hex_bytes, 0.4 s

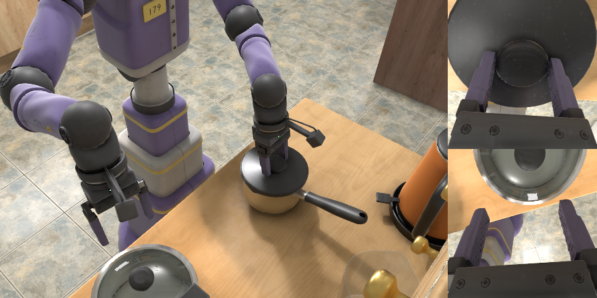R -154 559 379, 16 97 -21, -80 0 -60, 68. L 104 688 622, 13 98 -12, -67 0 -75, 50. Camera 789, 0 72 69, 100 1 0

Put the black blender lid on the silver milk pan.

80780780A8008008000008018028077FD808801002
